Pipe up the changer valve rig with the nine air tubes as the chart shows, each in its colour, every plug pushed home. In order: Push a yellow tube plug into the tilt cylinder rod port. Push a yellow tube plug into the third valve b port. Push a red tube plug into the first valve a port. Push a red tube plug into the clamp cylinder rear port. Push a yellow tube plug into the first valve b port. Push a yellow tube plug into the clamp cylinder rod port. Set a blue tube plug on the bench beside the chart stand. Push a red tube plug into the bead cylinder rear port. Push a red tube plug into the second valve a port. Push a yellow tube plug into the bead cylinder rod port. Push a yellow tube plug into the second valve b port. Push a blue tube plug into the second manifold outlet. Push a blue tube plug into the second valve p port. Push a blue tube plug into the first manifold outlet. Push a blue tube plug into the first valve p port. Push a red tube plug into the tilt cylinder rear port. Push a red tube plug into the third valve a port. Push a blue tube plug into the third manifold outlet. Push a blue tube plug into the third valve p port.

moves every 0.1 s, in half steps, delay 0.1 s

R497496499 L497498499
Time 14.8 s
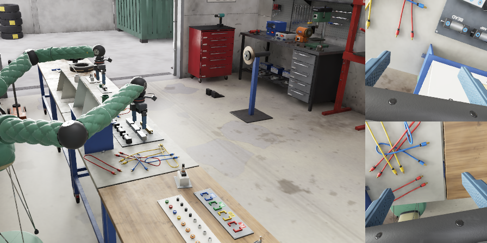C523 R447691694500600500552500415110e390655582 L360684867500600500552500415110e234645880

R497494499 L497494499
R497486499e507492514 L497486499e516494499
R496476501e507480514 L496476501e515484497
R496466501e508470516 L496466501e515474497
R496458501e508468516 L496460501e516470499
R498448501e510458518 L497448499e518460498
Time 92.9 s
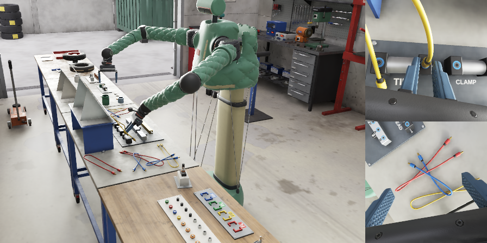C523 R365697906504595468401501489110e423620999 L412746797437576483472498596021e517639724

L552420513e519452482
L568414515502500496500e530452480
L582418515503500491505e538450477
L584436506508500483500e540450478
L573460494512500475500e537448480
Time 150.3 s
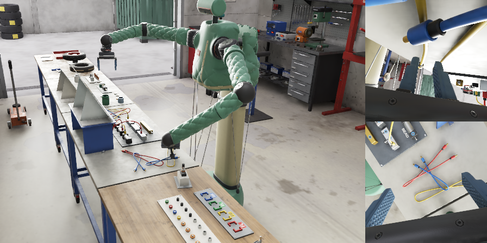C523 R365672906504595468401501489110e424614999 L489757761506564577400499508024e588645708

hold
hold
hold
hold
hold
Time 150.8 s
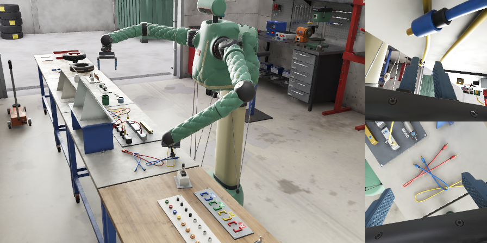C523 R365672906504595468401501489110e424614999 L490756761505564577400499508024e588644708

hold
L505494525
L509492552
L510490573499500498500
L510492575
L507502565
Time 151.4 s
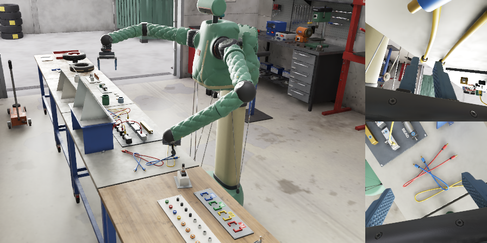C523 R365672906504595468401500489110e424614999 L491755772506564576400500508024e588645708

L507514546
L505522528
L503524515
L502516506
hold
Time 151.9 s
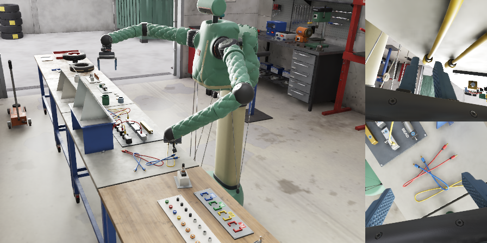C523 R365672906504595468401501489110e424614999 L492759780506564576400500508024e586648709

hold
L503498501500500500476
hold
hold
hold
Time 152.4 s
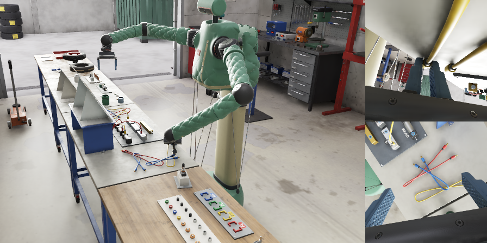C523 R365672906504595468401500489110e424614999 L492760781506564577400500507012e586648709

hold
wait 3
L502498499
hold
hold
hold
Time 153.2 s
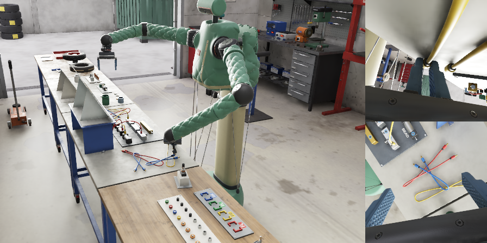C523 R365672906504595468401501489110e424614999 L492760780506564577400500508012e586648709

L501470502498500501500e495486496
L501442502e506472494
L499414503497500502500e517464493
L499400506497500499500e524462493
L498390504496500501500e518460495
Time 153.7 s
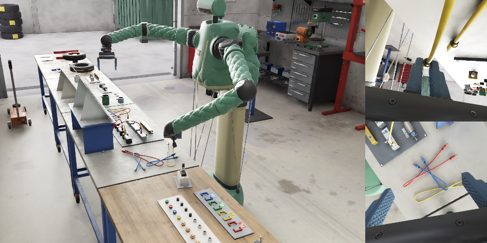C523 R365672906504595468401501489110e424614999 L491745781505566575400500507012e591641707

L495384503491504501500
L492382503487508502500
L491380504484510501500
L488378503481512501500
L488378503479512502500e485460496
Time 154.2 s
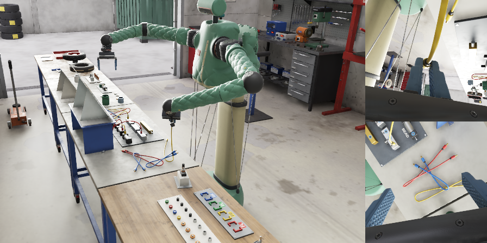C523 R365672906504595468401501489110e424614999 L489718781508573568401500512012e596631707

L486376500476514504500e479454495
L484376498475516505500
L480378492473518506500
L477380487473518506500
L472378480470520508500e450456497
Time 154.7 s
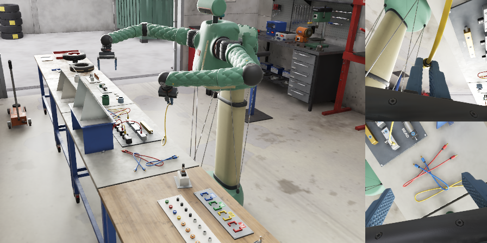C523 R365672906504595468401501489110e424614999 L485687780512587548403500526012e594621706

L469380480469522511500e450450497
L468378478467524512500e448446499
L471382478468522514500
L473394482472520512500
L479418487480516509500
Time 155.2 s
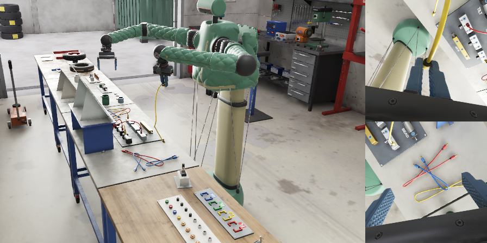C523 R365672906504595468401501489110e424615999 L476655774509598518411499545011e584606706

L490452492489510505500
L499482496
L503498498498500501500
hold
L503498501
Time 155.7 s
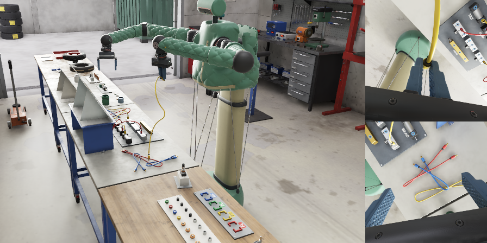C523 R365672906504595468401501489110e424615999 L474649773507599513413500549011e582604706

hold
hold
hold
hold
hold
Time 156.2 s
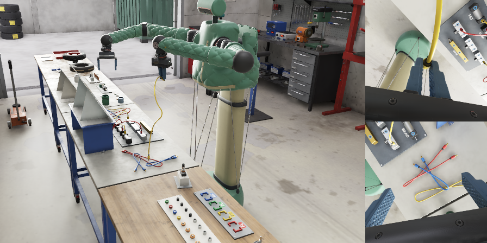C523 R365672906504595468401501489110e424615999 L474649773507599513413500549011e582604706

hold
hold
hold
hold
hold
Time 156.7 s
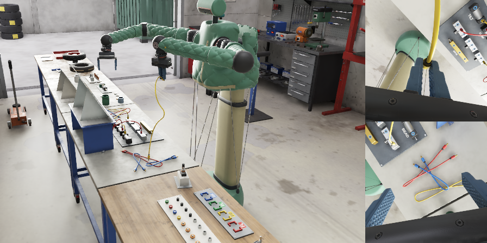C523 R365672906504595468401501489110e424615999 L474649773507599513413500549011e582604706

hold
hold
hold
hold
L503474505498500501500
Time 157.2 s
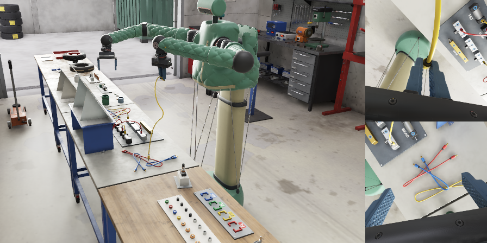C523 R365672906504595468401501489110e424615999 L474649773507599513413500549011e582604706

L504450514497500502500
L503442537495500503500e471468503
L505452562493500504500e451470506
L504472589492500506500e433468509
L502498607492502506500
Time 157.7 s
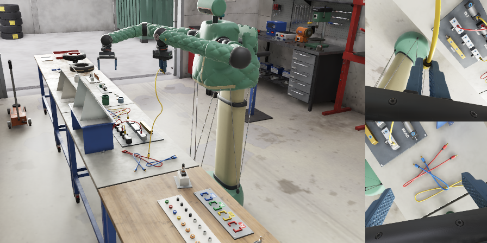C523 R365672906504595468401500489110e424614999 L475639782504600509413500549011e578599707

L495532597487504506500
L489560580484508508500
L480588549480512513500
L477608530478516517500e426526511
L473618518476518518500e429536509
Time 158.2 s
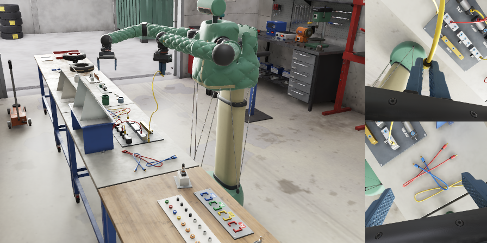C523 R364673906504595468401501489110e424614999 L470657803495600492417500556011e554598710

L470618516476518518500e424544513
L461620517477520520500e417552520
L454618514479520519500e423554518
L448614513479522519500e424562523
L445612511480522521500e429564524
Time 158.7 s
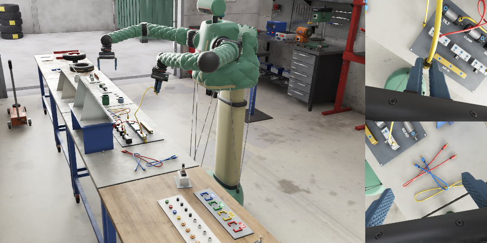C523 R365672906504595468401501489110e424614999 L461684806479595477427500568011e539607713

L445612511483522521500e435566525
Re488504486 L445610511485522520500e440566526
L442614510485522520500e442574529
L442610507486522522500e451570528
L442612503487524521500e462570526
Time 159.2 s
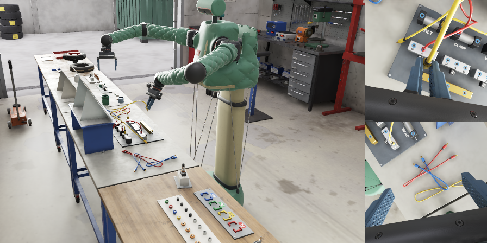C523 R365672906504595468401501489110e424615999 L445714810458586470441500581011e523623719

L443606497491524518500e473562521
L456596496495520513500e481556518
L469586494497516509500e487552516
L485566496e488542515
L495544496e492530510
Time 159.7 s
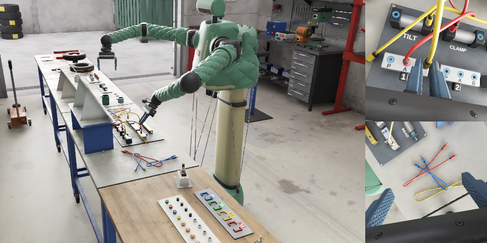C523 R365672906504595468401501489110e424614999 L433739810443578473456499590011e516639725

L502522496e493514507
Le495504503
hold
L502498499
hold
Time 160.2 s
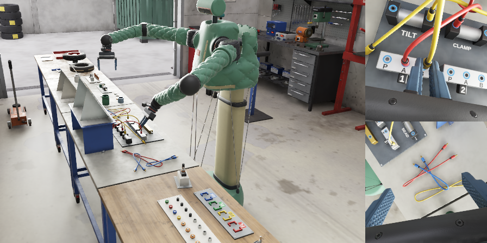C523 R365672906504595468401501489110e424614999 L433744810443578473456499590011e516642725

hold
hold
L503498498
hold
hold
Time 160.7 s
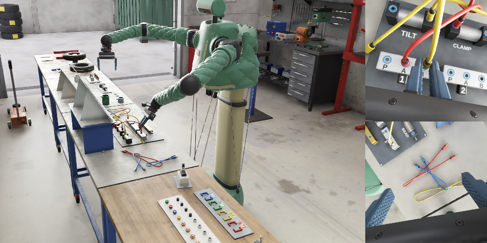C523 R365672906504595468401501489110e424614999 L433744810443578473456499590011e516642725

hold
L502508499496500508500
L501518497490498514500
L503522498
L502518499496500505500
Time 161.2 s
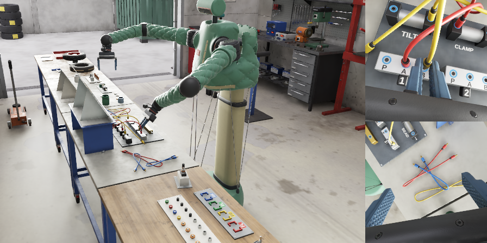C523 R365672906504595468401501489110e424614999 L433747809439573470456500590011e516645726

L503510501
hold
hold
hold
L502510499
